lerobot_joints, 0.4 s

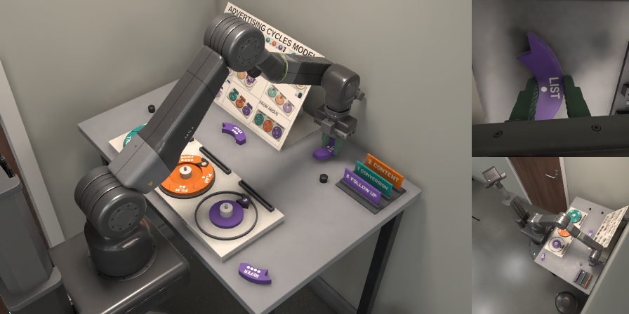R joints 0 60 56 0 64 -6, 711 -67 33, 0 0 -100, 11 -99 0, 30. Torso joints 468. Base. Camera -210 -767 1040, 46 57 -68, 77 -63 0
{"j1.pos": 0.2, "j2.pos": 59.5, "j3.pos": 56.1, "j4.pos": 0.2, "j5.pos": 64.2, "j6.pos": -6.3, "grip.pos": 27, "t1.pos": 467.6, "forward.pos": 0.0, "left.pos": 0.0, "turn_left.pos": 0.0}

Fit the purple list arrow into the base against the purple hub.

{"j1.pos": 1.0, "j2.pos": 50.8, "j3.pos": 66.9, "j4.pos": 0.2, "j5.pos": 62.2, "j6.pos": -10.2, "grip.pos": 0, "t1.pos": 467.6, "forward.pos": 0.0, "left.pos": -0.1, "turn_left.pos": 0.0}
